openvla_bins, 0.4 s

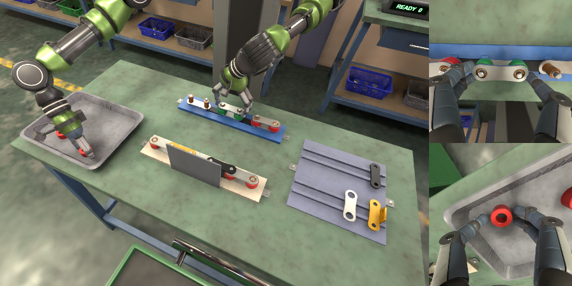R -396 19 709, -2 63 78, -71 -56 43, 43, tips 0 -31 145, 12 30 147, -12 30 146. L 58 -125 796, 0 62 78, -87 -38 30, 86, tips 0 53 145, 12 -51 146, -12 -51 146. Base. Camera 1439, 2 -62 -78

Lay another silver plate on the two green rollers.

128 128 128 128 128 128 87 128 128 128 128 128 128 128 128 128 128 129 129 128 128 128 144 128 128 128 128 128 128 128 128 128 128 128 128
